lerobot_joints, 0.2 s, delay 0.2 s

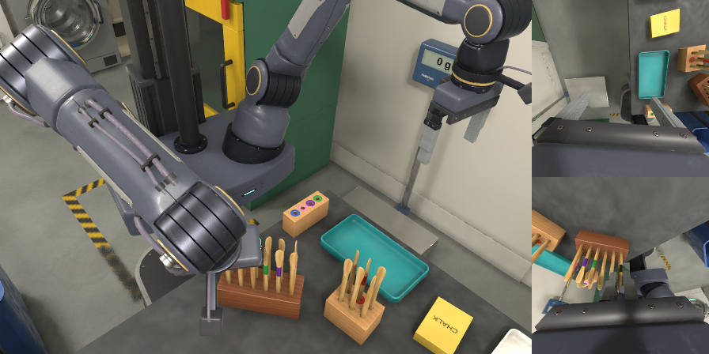R joints -3 39 8 66 -5 99 39, 480 -148 166, -41 25 -88, -42 -90 -6, 11. L joints -6 23 -4 69 -18 88 2, 506 283 232, 0 0 -100, 0 -100 0, 110. Torso joints 417. Camera 834 -291 666, -64 39 -66, 52 85 0
{"right_j1.pos": -2.6, "right_j2.pos": 38.8, "right_j3.pos": 8.4, "right_j4.pos": 66.4, "right_j5.pos": -5.0, "right_j6.pos": 99.4, "right_j7.pos": 38.8, "right_grip.pos": 10, "left_j1.pos": -5.5, "left_j2.pos": 23.1, "left_j3.pos": -4.1, "left_j4.pos": 69.1, "left_j5.pos": -18.3, "left_j6.pos": 88.4, "left_j7.pos": 2.3, "left_grip.pos": 100, "t1.pos": 417.3}

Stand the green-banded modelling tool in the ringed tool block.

{"right_j1.pos": -0.2, "right_j2.pos": 53.7, "right_j3.pos": 7.8, "right_j4.pos": 55.5, "right_j5.pos": 6.9, "right_j6.pos": 102.4, "right_j7.pos": 50.6, "right_grip.pos": 10, "left_j1.pos": 3.7, "left_j2.pos": 22.8, "left_j3.pos": -6.6, "left_j4.pos": 64.0, "left_j5.pos": -17.2, "left_j6.pos": 89.8, "left_j7.pos": -10.1, "left_grip.pos": 100, "t1.pos": 417.3}
